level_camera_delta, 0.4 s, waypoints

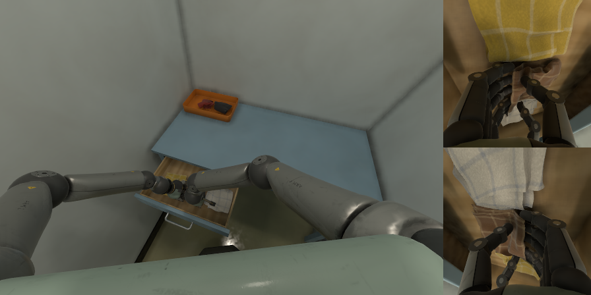R -118 874 321, -2 95 32, -36 29 -89, 12, tips 0 -16 145, 23 14 146, 0 14 146, -23 14 146. L -207 872 349, 25 93 25, 29 -32 90, 11, tips 0 15 145, 23 -14 146, 0 -14 146, -23 -13 146. Base. Head -6 53. Camera 1590, 0 80 60, 100 0 0

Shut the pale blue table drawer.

R497501493482498505510t500494500i500507500m500506500r500507500 L498502493482503507510t500507500i500493500m500494500r500493500 B500500500 E502501
